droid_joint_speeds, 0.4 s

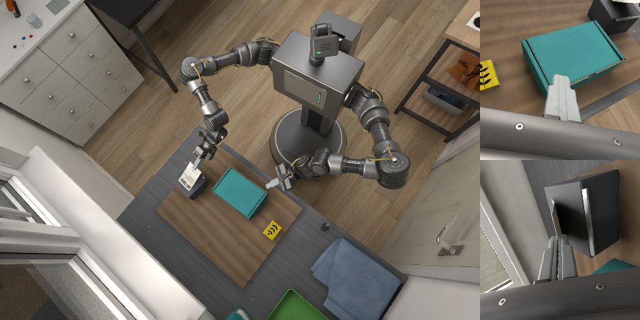R joints 116 27 -118 106 -64 -40 85, 692 -237 148, 84 -13 -53, -53 8 -85, 0. L joints 122 37 -115 122 -36 -19 -45, 581 107 180, 62 -49 -62, -62 -79 1, 0. Torso joints 640. Base. Camera 792 333 1478, -17 -29 -94, -58 80 -14

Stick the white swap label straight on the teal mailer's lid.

[0.11, 0.13, 0.11, -0.01, 0.23, 0.17, -0.46, 1.00, 0.00, 0.00, 0.00, 0.00, 0.00, 0.00, 0.00, 1.00, 0.000, 0.000, 0.000, 0.000]
